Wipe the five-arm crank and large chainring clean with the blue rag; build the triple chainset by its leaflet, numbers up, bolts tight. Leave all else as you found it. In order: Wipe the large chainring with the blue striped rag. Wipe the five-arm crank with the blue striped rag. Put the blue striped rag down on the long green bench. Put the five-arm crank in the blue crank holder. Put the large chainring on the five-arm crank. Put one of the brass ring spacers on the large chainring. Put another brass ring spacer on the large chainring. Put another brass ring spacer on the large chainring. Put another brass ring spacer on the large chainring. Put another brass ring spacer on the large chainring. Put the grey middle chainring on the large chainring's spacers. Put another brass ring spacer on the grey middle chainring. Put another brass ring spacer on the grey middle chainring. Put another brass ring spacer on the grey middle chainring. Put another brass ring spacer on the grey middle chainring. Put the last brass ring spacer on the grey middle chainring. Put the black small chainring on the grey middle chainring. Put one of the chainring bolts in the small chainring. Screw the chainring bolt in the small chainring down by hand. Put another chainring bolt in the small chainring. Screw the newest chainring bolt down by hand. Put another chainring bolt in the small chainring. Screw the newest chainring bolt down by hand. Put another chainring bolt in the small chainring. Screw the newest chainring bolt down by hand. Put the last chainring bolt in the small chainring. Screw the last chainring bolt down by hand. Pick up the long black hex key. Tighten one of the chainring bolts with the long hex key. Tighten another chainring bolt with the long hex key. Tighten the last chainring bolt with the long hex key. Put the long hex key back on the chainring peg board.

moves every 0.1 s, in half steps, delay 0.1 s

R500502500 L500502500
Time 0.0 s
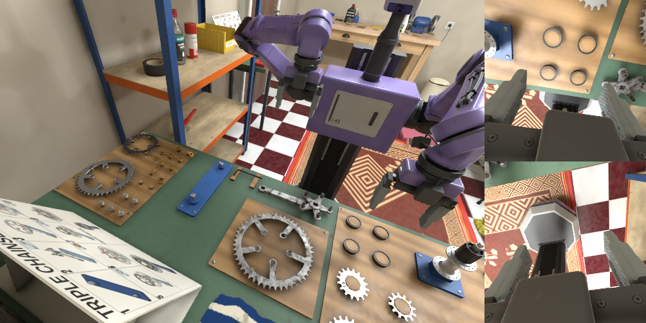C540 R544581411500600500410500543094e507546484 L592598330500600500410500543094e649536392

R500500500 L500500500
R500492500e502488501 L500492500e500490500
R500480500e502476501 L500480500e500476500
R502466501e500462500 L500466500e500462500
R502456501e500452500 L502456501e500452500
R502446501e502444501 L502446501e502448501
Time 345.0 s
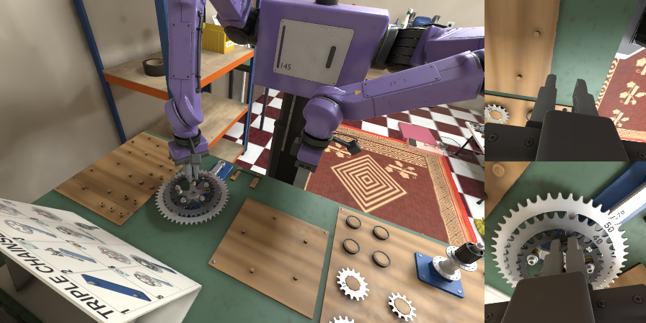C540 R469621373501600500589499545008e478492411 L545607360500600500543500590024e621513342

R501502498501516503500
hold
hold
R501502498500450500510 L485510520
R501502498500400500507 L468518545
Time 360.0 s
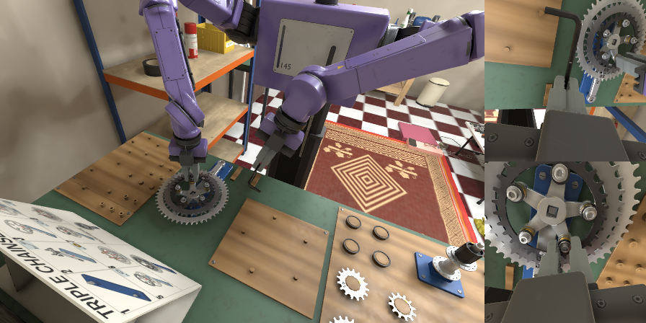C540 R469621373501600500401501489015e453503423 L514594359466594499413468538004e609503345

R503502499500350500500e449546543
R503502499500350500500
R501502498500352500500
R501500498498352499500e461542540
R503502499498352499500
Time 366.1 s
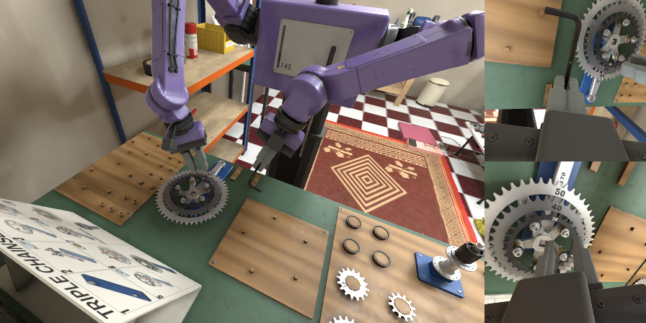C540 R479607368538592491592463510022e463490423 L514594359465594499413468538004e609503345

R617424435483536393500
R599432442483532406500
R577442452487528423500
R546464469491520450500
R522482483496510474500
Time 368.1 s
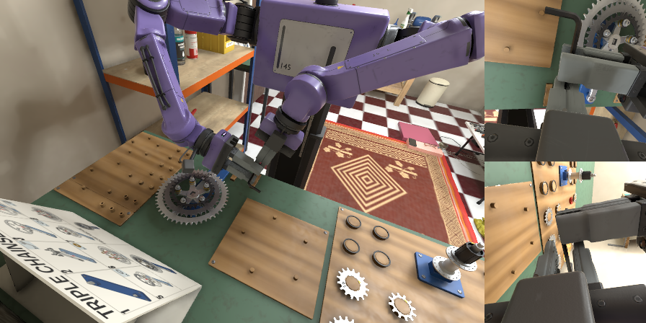C540 R514593350587532462535406501020e441522428 L514594359466594499413468538004e609503345

hold
hold
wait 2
L503502499500500500517
hold
hold
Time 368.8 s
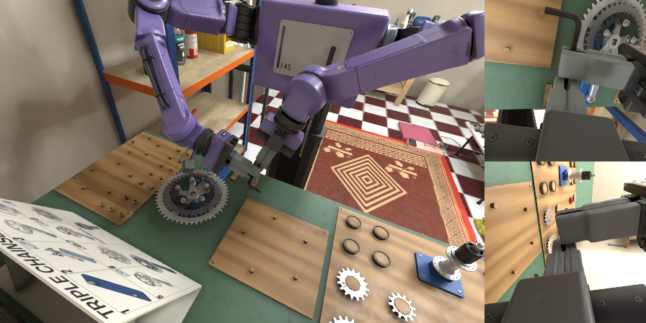C540 R514593350587532462534406501004e441522428 L514594359465594499413468538019e609503345

hold
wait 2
L507492499
L513474499
R494500504494496504500 L522452499
R478494510482486512500 L529436499
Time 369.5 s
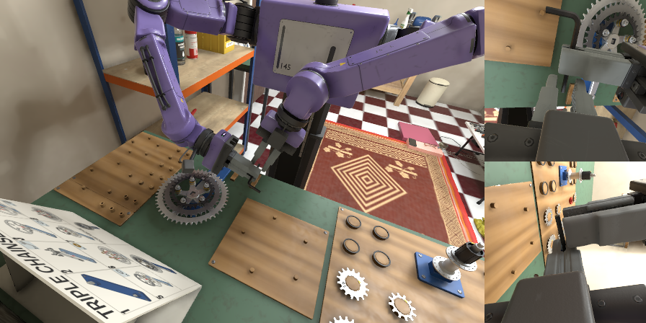C540 R514593350587532462535406501004e441522428 L515591359465594499413468538021e610502346

R466494514458470528500 L527442498e516474513
R462498512434448544500 L518464499e499486508
R465506505414432555500
R468512499406420558500
R468516493404414557500
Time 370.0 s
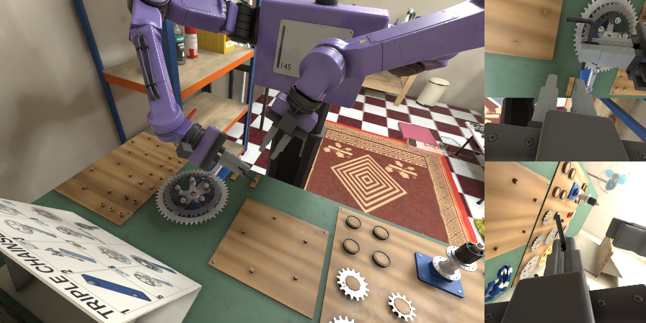C540 R507593353587542475549428550004e442519429 L518582359465594499413468538021e618499348

R469518491407410554500
R469518491410408553500
R470520489413404550500
R468520489415400546500e508504486
R467522486420396544500e507506488
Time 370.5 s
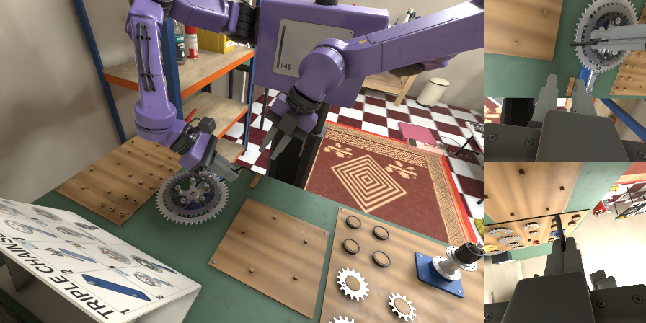C540 R499596351576565495508498600004e446517423 L518582359466594499413468538021e618499348

R467524486425392544500e507506490
R467524486429388544500
R467524486434384542500
R469526485439382541500
R471530486445380542500e505502493
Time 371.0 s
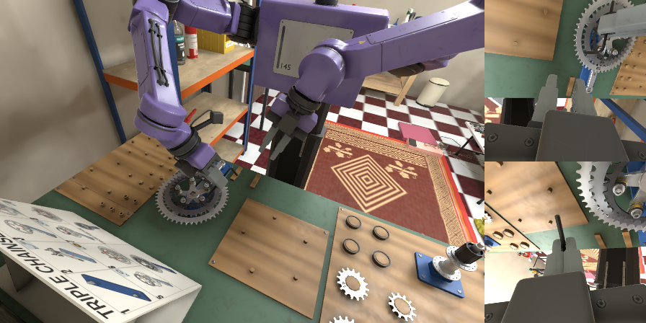C540 R492601348549587507429536560004e451517418 L518582359466594499413469538021e618499348

R475534487452376542500e504502495
R478536491459374546500e504502495
R483538493465372546500e503500497
R487540495473388543500
R494542498482416532500
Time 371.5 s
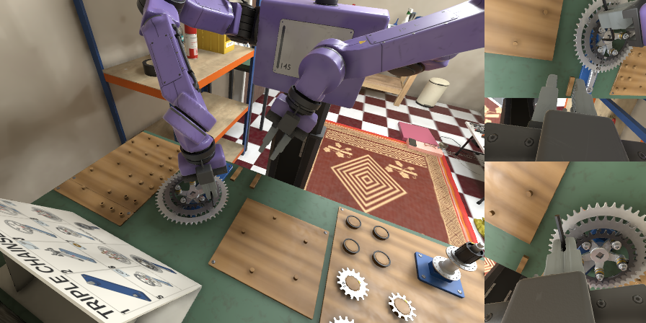C540 R486608346512599504407513466004e455517413 L518582359466594499413469538021e618499348

R498536499490450519500
R501524498 L503502499
R501510498498492504500
hold
hold
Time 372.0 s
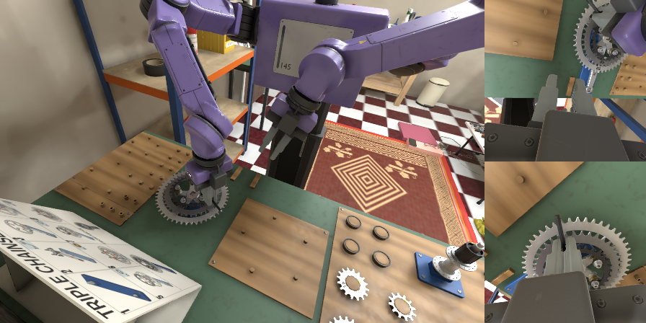C540 R485613346500600500421500439004e457518411 L518582359466594499413468538021e618499348

R506506496
R507510494
R507514494
R504514495
R500510496500508500500
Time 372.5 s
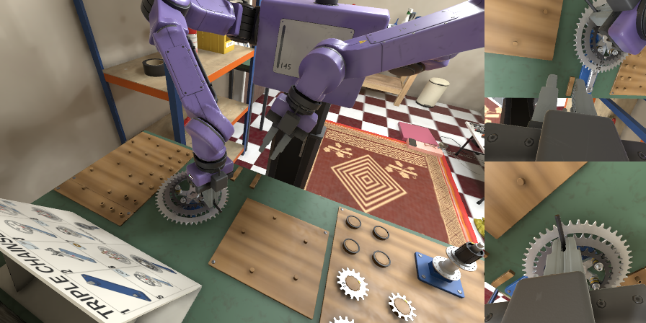C540 R486615345500600500421500439004e458518410 L518582359466594499413468538021e618498348

R496506494500516500500
R494504493501522498500
R494504493500524500500
R493504495500524500500
R493504495500522500500e484502513
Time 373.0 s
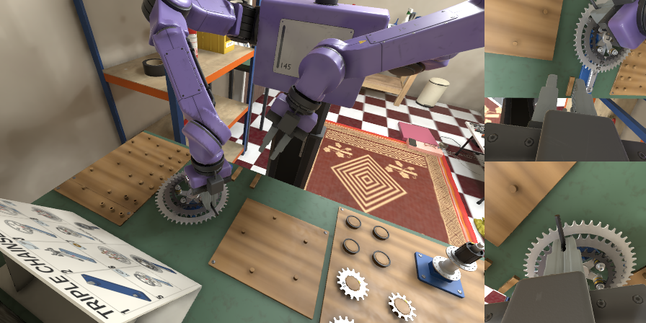C540 R484616344500600500414500449004e459519409 L518582359466594499413468538021e618498348

R493502495500524500500e480504516
R493504495500526500500
R492504494500532500500
R490504493500536500500
R485504494500544500500
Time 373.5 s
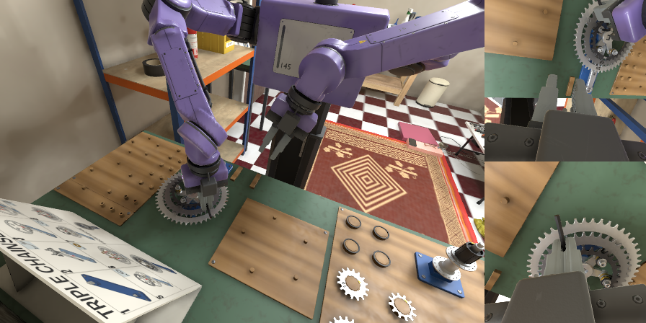C540 R483616344500600500406500466004e459519409 L518582359466594499413468538021e618498348

R481504494500554500500
R476502496499564502500
R475502498499566502500e488488512
R481504498499548502500e485492515
Re483500514
